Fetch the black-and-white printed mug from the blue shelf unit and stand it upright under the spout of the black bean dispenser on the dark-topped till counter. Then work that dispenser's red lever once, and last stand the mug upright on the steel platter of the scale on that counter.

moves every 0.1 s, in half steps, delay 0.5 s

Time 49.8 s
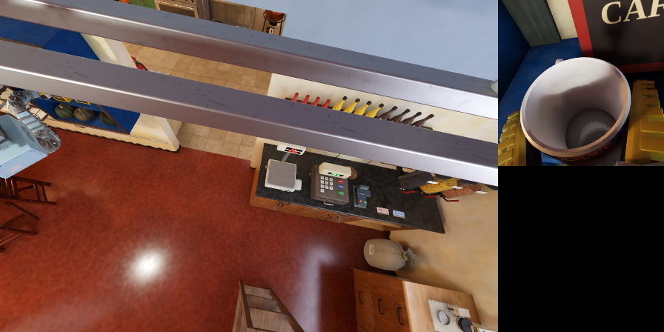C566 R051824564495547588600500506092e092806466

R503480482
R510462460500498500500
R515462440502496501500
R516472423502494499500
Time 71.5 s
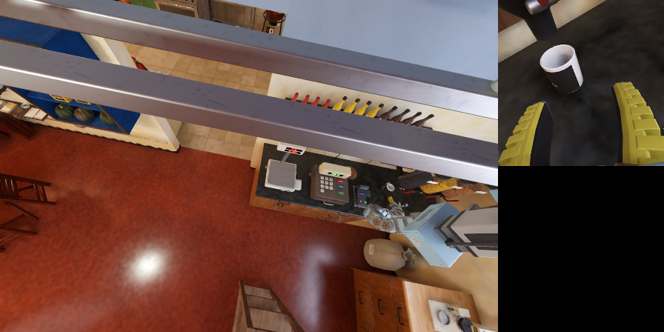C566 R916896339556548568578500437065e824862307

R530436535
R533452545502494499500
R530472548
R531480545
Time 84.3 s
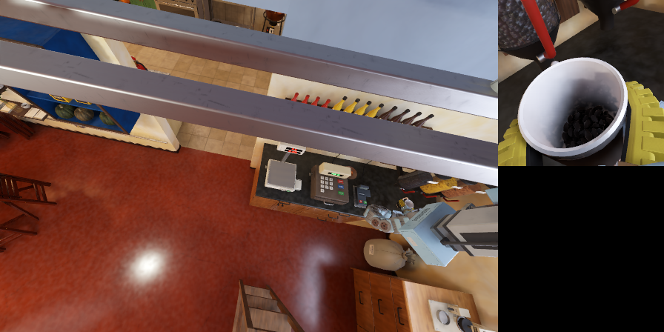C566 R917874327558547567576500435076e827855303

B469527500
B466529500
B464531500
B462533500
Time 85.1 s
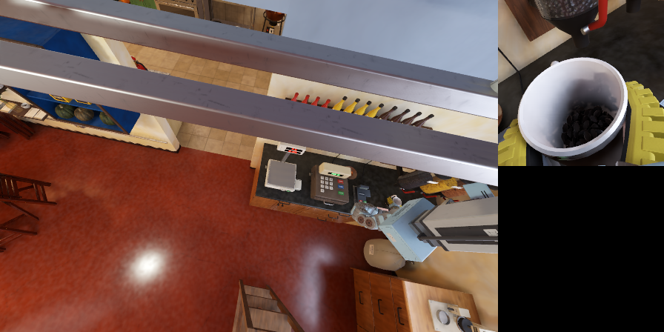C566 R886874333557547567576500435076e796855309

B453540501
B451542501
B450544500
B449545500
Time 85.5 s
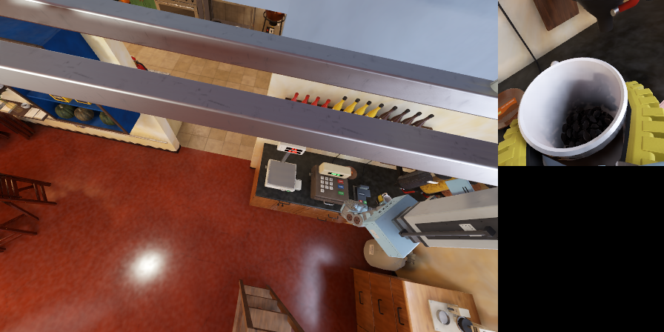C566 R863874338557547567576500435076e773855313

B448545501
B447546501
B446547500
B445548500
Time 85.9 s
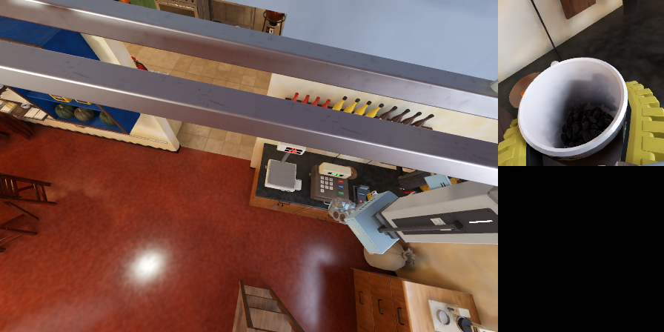C566 R835874343557547567576500435076e746855318

B444549501
B444548501
B444549500
B445549500
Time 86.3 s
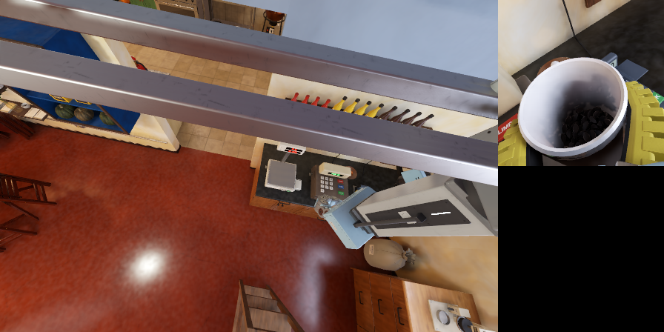C566 R805874349557547567576500435076e715855324

B445548501
B444548501
B444549500
B445549500
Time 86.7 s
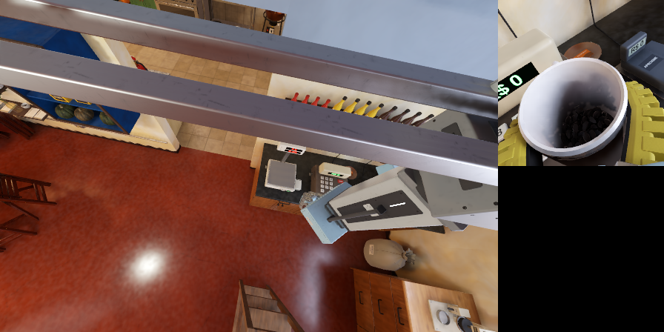C566 R772874355557547567576500435076e683855330

B446547501
B447546501
B448546500
B449546500
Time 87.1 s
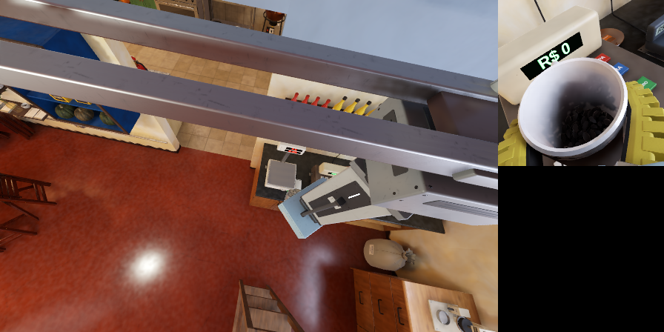C566 R740874361557547567576500436076e650855336

B450545501
B451543501
B452541500
B454540500
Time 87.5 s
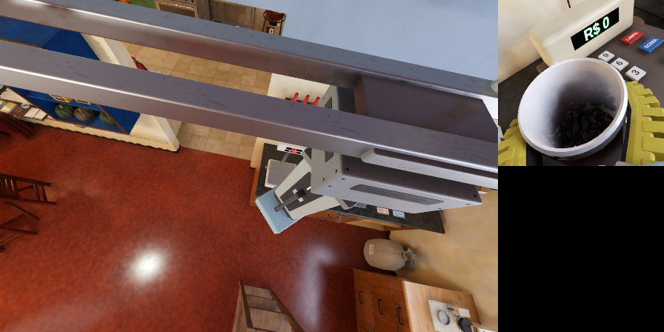C566 R708874367557547567577500436076e618855343

B456540500
B457538501
B459536501
B461534500
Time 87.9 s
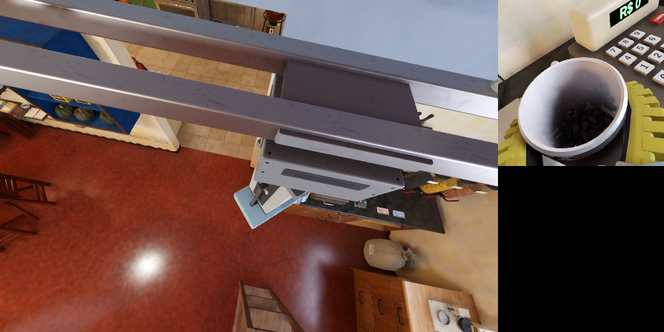C566 R678874373557547568577500436076e588855348

B463532500
B466531500
B468529500
B470526500
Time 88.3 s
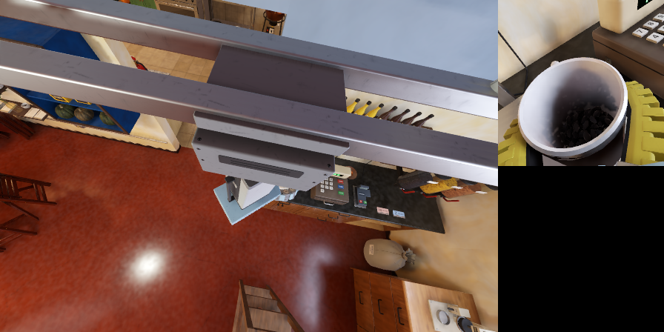C566 R652874378557547568577500436076e562855353

B472524501
B475522501
B478520500
B480518500
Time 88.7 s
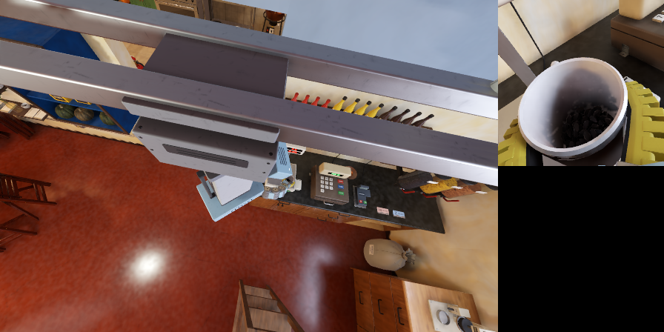C566 R630874383557547568577500436076e540855357

B483515500
B486513500
B488510500
B491508500
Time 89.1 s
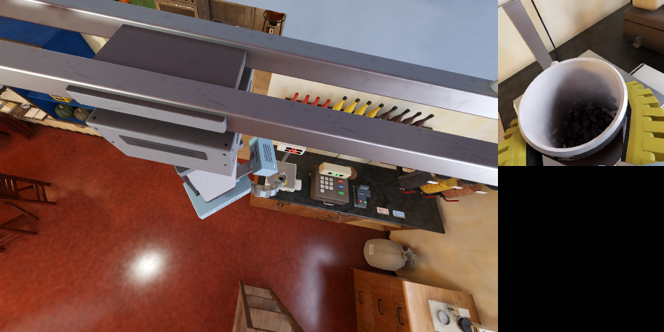C566 R613874386556547568577500436076e524855360

B494506500
hold
hold
hold
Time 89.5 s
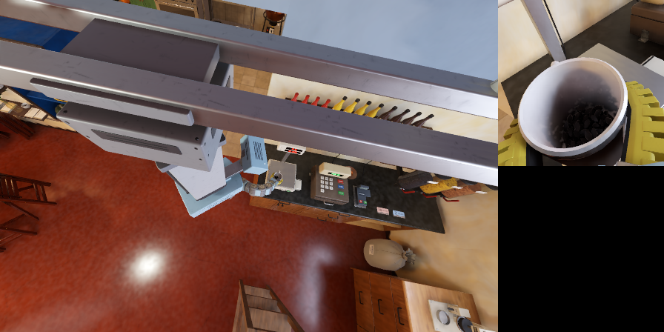C566 R603874388557547568577500436076e513855362

hold
hold
R523514516
R547530537
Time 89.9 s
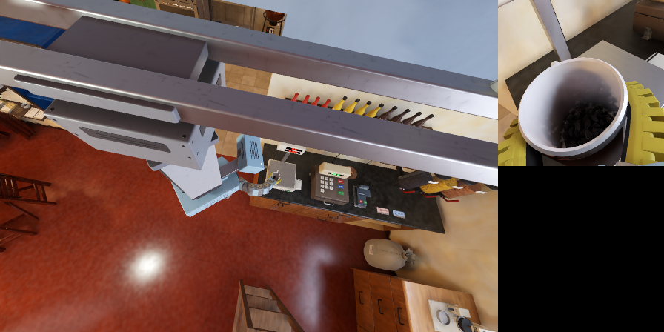C566 R599874388556547568577500436076e510855363

R565538549
R570542551
R572544553
R572546551
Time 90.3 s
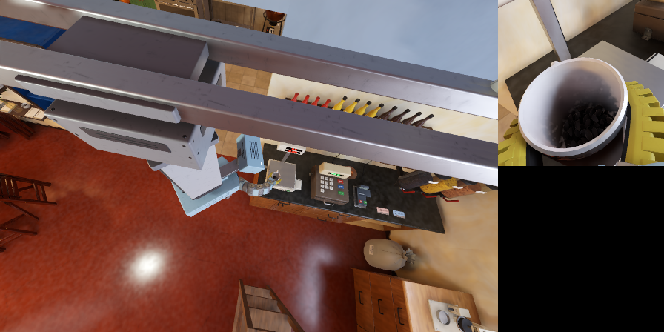C566 R599874388556547568577500436076e510855363

R567546548
R555550541
R533546522
R515540508500500500510
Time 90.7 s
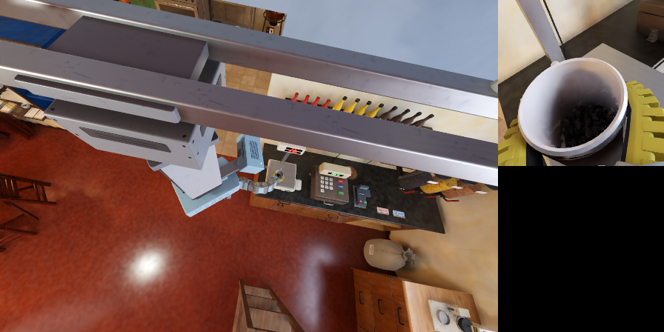C566 R613882399556547568577500436076e520858364

R504522501
R500506500498500501500
hold
R500502500
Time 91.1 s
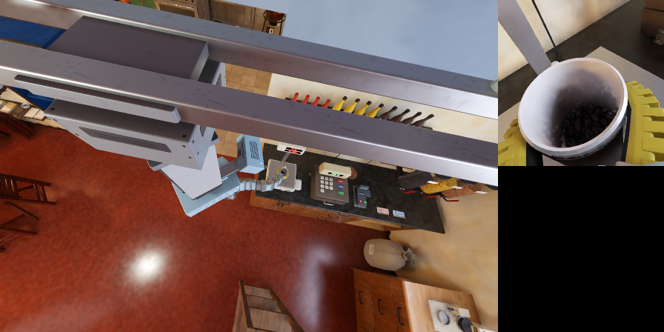C566 R627894410556547568577500436076e533861363

hold
hold
hold
hold
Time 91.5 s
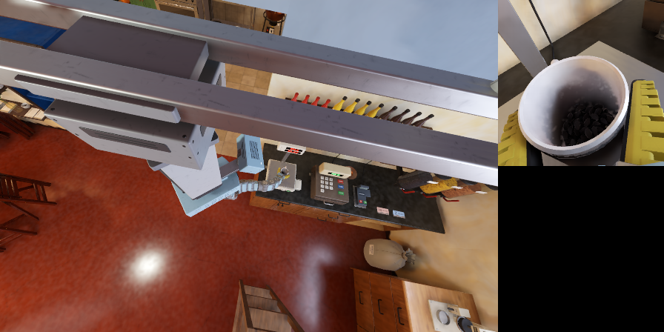C566 R629899411556547568577500436092e535863361

hold
R499500498
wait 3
R479498475e477502500
R457496448e453506496
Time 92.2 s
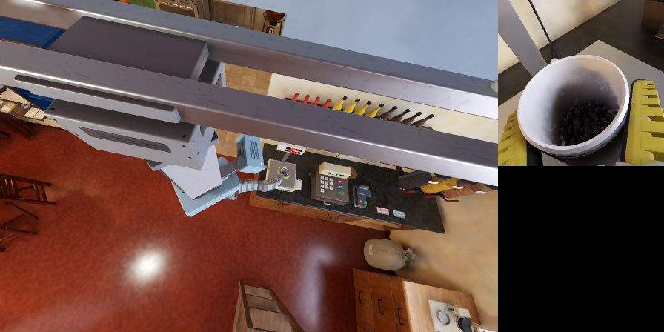C566 R629899411556547568577500436092e535863362

R442494431
R441484427
R437478422
R438480424
R450482437
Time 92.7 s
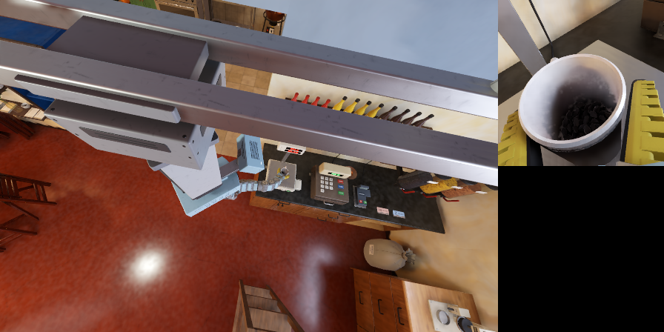C566 R627899408557547568577500436092e533863361

R463486454
R483490476
hold
hold
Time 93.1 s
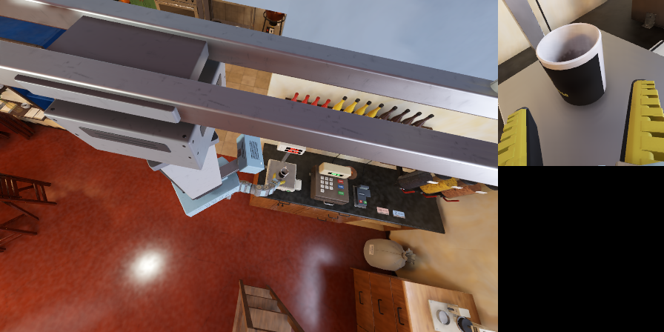C566 R613896392557548567577500436092e520865358

hold
hold
hold
hold
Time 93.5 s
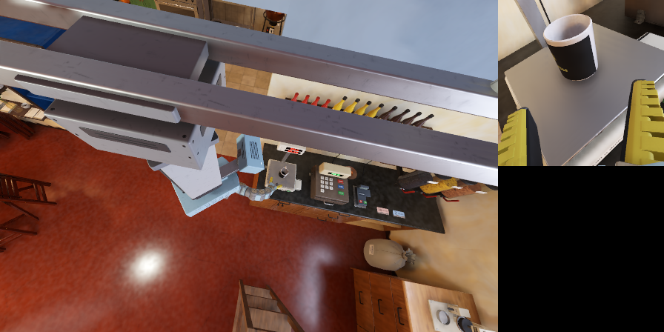C566 R605893381557547567577500436092e513866354

hold
R498500501
hold
hold
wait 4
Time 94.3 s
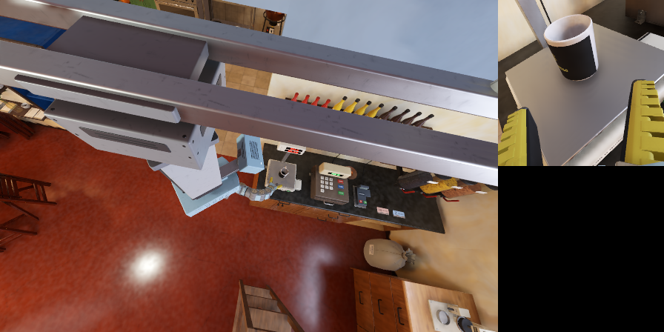C566 R605893382556547568577500436092e513866354

hold
hold
hold
hold
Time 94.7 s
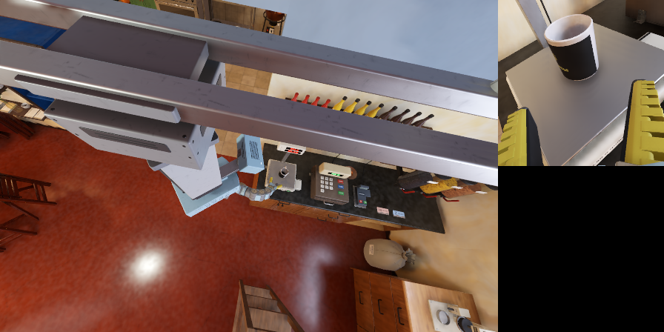C566 R605893382556547568577500436092e513866354

hold
hold
hold
hold
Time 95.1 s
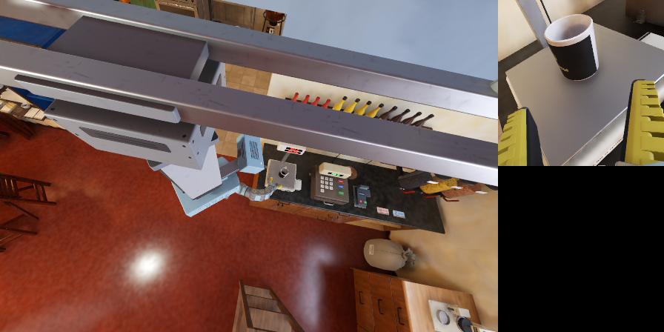C566 R605893382556547568577500436092e513866354

done
